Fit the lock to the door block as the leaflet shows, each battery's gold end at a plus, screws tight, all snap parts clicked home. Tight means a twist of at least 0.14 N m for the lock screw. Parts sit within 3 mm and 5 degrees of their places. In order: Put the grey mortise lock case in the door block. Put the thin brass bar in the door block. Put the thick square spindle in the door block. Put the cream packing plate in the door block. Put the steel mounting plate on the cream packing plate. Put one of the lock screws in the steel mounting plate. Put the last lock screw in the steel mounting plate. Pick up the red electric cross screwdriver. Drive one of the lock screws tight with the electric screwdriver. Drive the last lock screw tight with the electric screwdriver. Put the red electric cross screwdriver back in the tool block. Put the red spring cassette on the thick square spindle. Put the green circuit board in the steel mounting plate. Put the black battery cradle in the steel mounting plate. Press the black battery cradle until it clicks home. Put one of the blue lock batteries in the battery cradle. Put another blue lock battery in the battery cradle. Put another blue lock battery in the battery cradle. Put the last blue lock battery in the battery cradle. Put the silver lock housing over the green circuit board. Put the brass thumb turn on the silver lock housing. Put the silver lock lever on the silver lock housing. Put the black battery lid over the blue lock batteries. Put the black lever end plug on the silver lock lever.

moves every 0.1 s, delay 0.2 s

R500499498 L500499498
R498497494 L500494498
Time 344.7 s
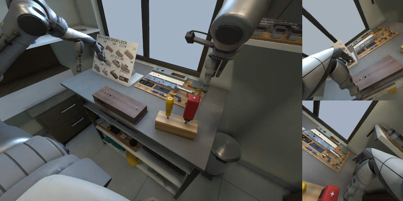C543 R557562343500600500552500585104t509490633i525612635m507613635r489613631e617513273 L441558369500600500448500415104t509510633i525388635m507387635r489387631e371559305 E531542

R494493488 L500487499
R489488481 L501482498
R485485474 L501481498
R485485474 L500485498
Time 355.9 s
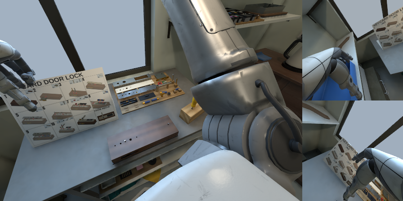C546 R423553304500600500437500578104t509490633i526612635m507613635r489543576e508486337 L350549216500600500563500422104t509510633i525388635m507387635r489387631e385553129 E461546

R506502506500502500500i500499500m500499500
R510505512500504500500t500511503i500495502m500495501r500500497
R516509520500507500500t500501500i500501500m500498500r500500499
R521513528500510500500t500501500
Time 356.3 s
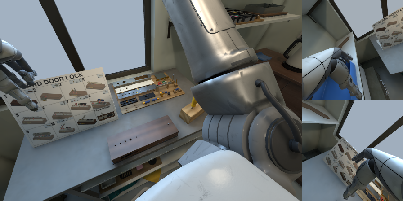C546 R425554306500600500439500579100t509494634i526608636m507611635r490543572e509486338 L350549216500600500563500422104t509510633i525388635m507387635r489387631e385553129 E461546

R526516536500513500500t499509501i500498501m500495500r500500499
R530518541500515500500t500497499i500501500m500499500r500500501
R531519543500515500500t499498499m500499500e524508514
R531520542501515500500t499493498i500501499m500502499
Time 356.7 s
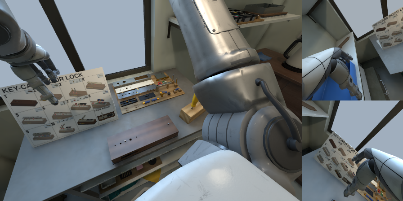C546 R433560319500600499452501588090t510501635i526608636m506607636r490543570e518490345 L350549216500600500563500422104t509510633i525388635m507387635r489387631e385553129 E461546

R531520542501515500500
R530520543500516500500m500501500
R531520543500516499500
R531520543501515499500
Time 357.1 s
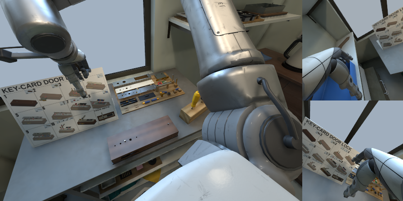C546 R446568337499600500472500596096t509494634i525605637m506608635r490543572e530494351 L350549216500600500563500422104t509510633i525388635m507387635r489387631e385553129 E461546

R531520542501515500500
R531520542501515500500e521512508
R531520542500515500500e520512507
R530520542500515500500
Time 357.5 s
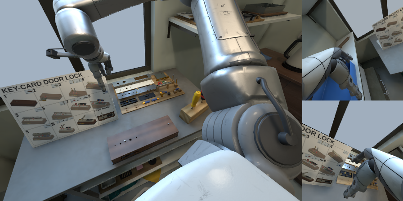C546 R458577355500600500495500600096t509494633i525604637m506608635r490543572e540500355 L350549216500600500563500422104t509510633i525388635m507387635r489387631e385553129 E461546

R531520542501515500500
R531520543501516499500
R530520542500516500500
R530521542501515500500
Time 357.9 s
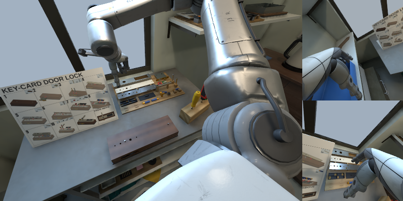C546 R471586373500600500517500599096t509494633i525604637m506608635r490543572e549506358 L350549216500600500563500422104t509510633i525388635m507387635r489387631e385553129 E461546

R531520542501515500500e511514505
R531520542501515500500e508512504
R531520542501515500500
R531521542501515500500
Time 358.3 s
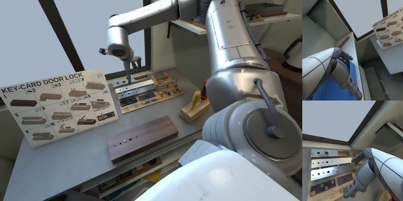C546 R483595391500600499539501592096t509494633i525604637m506608635r490543572e554512360 L350549215500600500563500422104t509510633i525388635m507387635r489387631e385553129 E461546

R530521542501515500500
R530521542501515500500
R530521542501515500500
R530521542501515500500
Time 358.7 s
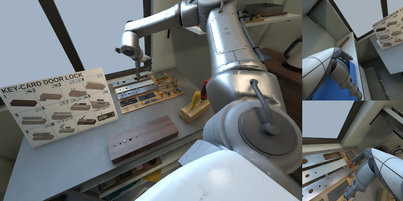C546 R496604410500600499558500581096t509494633i525604637m506608635r490543572e556519363 L350549215500600500563500422104t509510633i525388635m507387635r489387631e384553129 E461546

R529522542501515500500
R529522541501515500500
R529522541501514500500
R529522541501514500500
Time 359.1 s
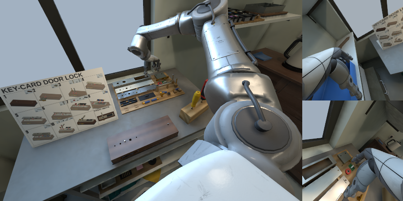C546 R508614428500600499575500566096t509494633i525604637m506608635r490543572e553529365 L350549215500600500563500422104t509510633i525388635m507387635r489387631e384553129 E461546

R528523540501514501500
R525522537502513500500
R520519529502510500500
R513515519502507500500
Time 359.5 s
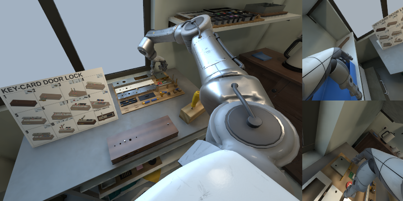C546 R520624445500600498587501549096t509494633i525604637m506608635r490543572e545543367 L350549215500600500563500422104t509510633i525388635m507387635r489387631e384553129 E461546

R506512509
R501510502501501500500
hold
hold
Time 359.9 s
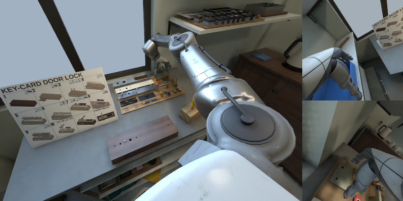C546 R525630452500600500591500541096t509494633i525604637m506608635r490543572e539552367 L350549215500600500563500422104t509510633i525388635m507387635r489387631e385553129 E461546

hold
hold
hold
hold
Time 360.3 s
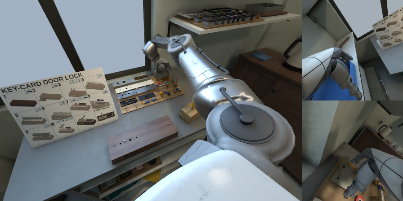C546 R525631452500600500591500541096t509494633i525604637m506608635r490543572e538552367 L350549215500600500563500422104t509510633i525388635m507387635r489387631e384553129 E461546

R500500498
hold
R500499499
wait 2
R500502498
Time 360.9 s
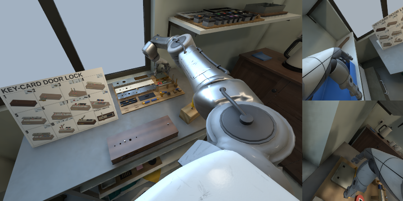C546 R525631452500600500591500541096t509494633i525604637m506608635r490543572e538552367 L350549215500600500563500422104t509510633i525388635m507387635r489387631e384553129 E461546

R500504497
R501504498
R501502499
R500504499
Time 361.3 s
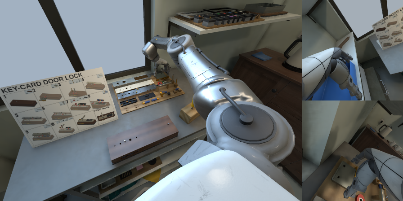C546 R525633452500600500591500541096t509494633i525604637m506608635r490543572e538553367 L350549215500600500563500422104t509510633i525388635m507387635r489387631e384553129 E461546

R500508499
R501511499
R502511499
R501508499
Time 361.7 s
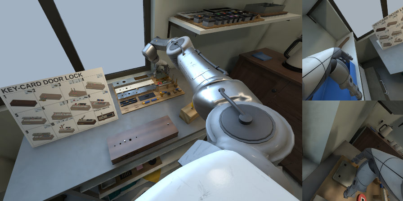C546 R524635452500600500591500541096t509494633i525604637m506608635r490543572e537556367 L350549215500600500563500422104t509510633i525388635m507387635r489387631e384553129 E461546

R501504499
R501502498
R501500498
R501499499
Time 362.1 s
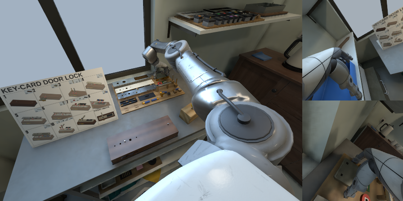C546 R525639452500600500591500541096t509494633i525604637m506608635r490543572e536558367 L350549215500600500563500422104t509510633i525388635m507387635r489387631e385553129 E461546

hold
hold
Rt500503500i500507498m500498500
Rt501506500i500503498m500495500
Rt501509500i500499498m500492500
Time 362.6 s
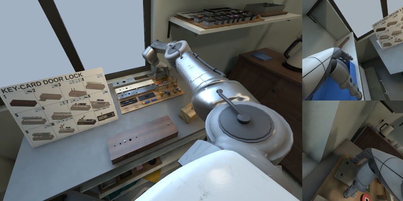C546 R525639452500600500591500541096t509495633i525605637m506608635r490543572e536558367 L350549215500600500563500422104t509510633i525388635m507387635r489387631e384553129 E461546

Rt502510500i500494499m500490500
Rt502510500m500489500
Rt501506500i501495499m500489500
Rt500501501i501493500m500501500
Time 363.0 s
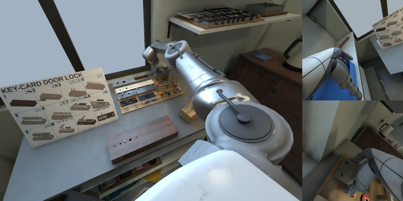C546 R525639452500600500591500541078t511505633i525600636m506598635r490543572e536558367 L350549215500600500563500422104t509510633i525388635m507387635r489387631e384553129 E461546

Ri500490500
Rt501512500i499498500m500496499r500500499
Rt503533496i499489500m500485498r500500497
Rt505551489i498480499m500476496
Rt505553487i498474499m500474495r500500497
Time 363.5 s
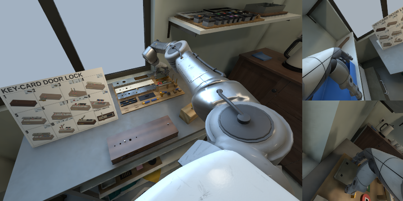C546 R525639452500600500591500541076t511506634i526598635m506598635r490543570e536558367 L350549215500600500563500422104t509510633i525388635m507387635r489387631e385553129 E461546

Rt505552487i498473498m499472495r500500497
Rt505552486r500500497
Rt505552486r500500497
Rt505551487r500500497
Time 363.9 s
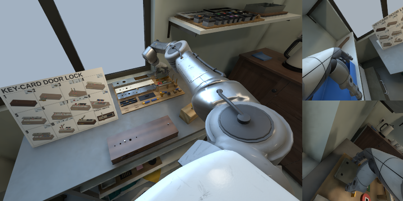C546 R525639452500600500591500541074t512508634i526598635m507598635r490544566e536558367 L350549215500600500563500422104t509510633i525388635m507387635r489387631e385553129 E461546

Rt504547489i498475499m500474496r500501497
Rt503544491i498477499m500476496r500501497
Rt503540493i498480500m500478497
Rt502537494i498481500m499480498r499501498
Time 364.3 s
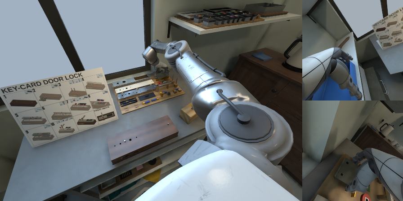C546 R525639452500600500591500541074t512507634i526598635m507598635r490544563e536558367 L350549215500600500563500422104t509510633i525388635m507387635r489387631e385553129 E461546

R502499499t502536494
Rt503537494m500480497r500502499
Rt503541492i499479499m500478496
Rt504548489i498475498m500474495
Rt504550488i498474498m499473495
R501496498t504550488
R501489498t504549488m499474495
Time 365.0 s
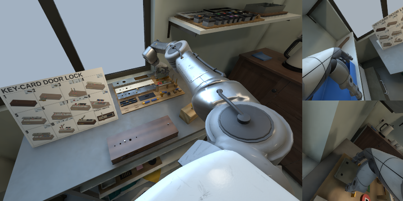C546 R525639452500600500591500541074t511507634i526597635m507598635r489547560e536558367 L350549215500600500563500422104t509510633i525388635m507387635r489387631e384553129 E461546

R502479496t504548488i498475498
R503468491t504546490i498477499m500476496
R505460483t503544491
R505455474t503543491i498478499m499477496
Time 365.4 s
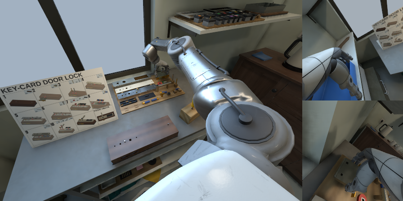C546 R525632450500600500591500541074t511507634i526597635m507598635r489547560e541550367 L350549215500600500563500422104t509510633i525388635m507387635r489387631e385553128 E461546

R503456466t503541492i498479499m499478496e532454494
R501460459t503540493m499479497
R498466454t503540493i498480499
R496471451t503540493
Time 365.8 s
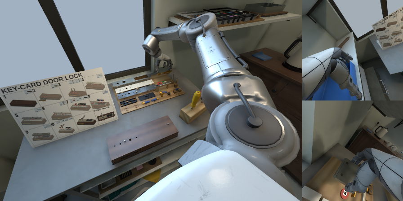C546 R526615437500600501591500541074t511507634i526597635m507598635r489547560e556531365 L350549215500600500563500422104t509510633i525388635m507387635r489387631e384553129 E461546

R495476449t503539493
R494480447t503539493
R493483446t503540493
R492486445t503541493
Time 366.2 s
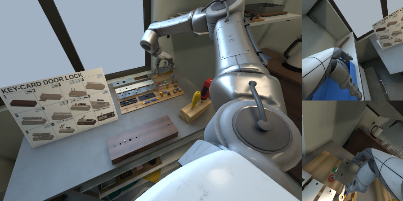C546 R524605416500600501591500541074t511507634i525598635m507598635r489547560e567521361 L350549215500600500563500422104t509510633i525388635m507387635r489387631e384553129 E461546

R491489445t503541492i499479499
R491491445t503541492e503491496
R490493445t503544491i498478499m500477496e500491497
R490495444t503545490i498477499m500476496e495494499
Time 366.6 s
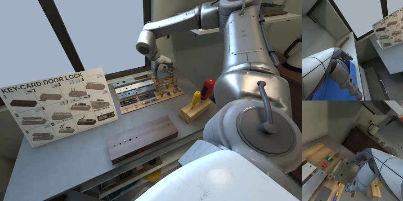C546 R521601394500600501591500541074t511507634i526597635m507598635r489547560e572517358 L350549215500600500563500422104t509510633i525388635m507387635r489387631e384553129 E461546

R490497444t503545490e491496501
R489498445t503545490m499476496e487497503
R488500445t503545490e482498505
R488501445t503544491e476499506
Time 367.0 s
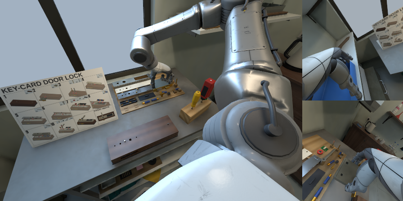C546 R516599371500600501591500541074t511507634i526597636m507598635r489547560e569514358 L350549216500600500563500422104t509510633i525388635m507387635r489387631e384553129 E461546

R488503445t503543491i498478499m499477496e470499506
R488504445498501500500t503543491
R488505445t503542492i498479499m500478497
R487507445t503542492
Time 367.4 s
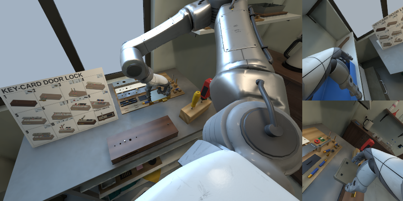C546 R511601348500600501591500540074t511507634i526597636m507598635r489547560e558514361 L350549216500600500563500422104t509510633i525388635m507387635r489387631e384553129 E461546

R487509445t503542492
R486509446t503541492
R486511447t503541492e436511496
R486513447t503544491i498478499m499477496
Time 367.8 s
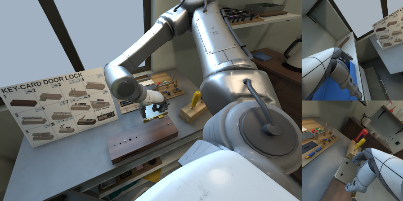C546 R505605325500600501592500540074t511507634i526597635m507598635r489547560e536517362 L350549216500600500563500422104t509510633i525388635m507387635r489387631e384553129 E461546

R486515448t503544491
R485517448t503544491
R484520450t503543491
R483523452t503543491
